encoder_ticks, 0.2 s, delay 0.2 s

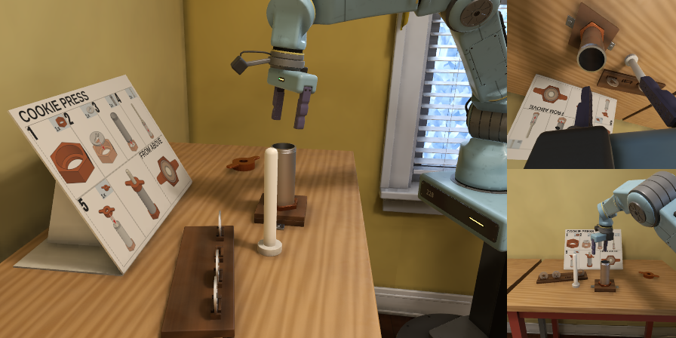R joints -36 44 -51 70 9 87 126, 669 108 1075, 13 0 -99, -29 96 -4, 64. Torso joints 502. Base. Camera 918 922 1256, -23 -92 -33, -97 24 0
1640,2550,1473,2840,2151,3038,3479,64,502,0,0,2048

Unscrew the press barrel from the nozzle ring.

1610,2608,1358,2907,2215,3105,3799,64,502,0,0,2048
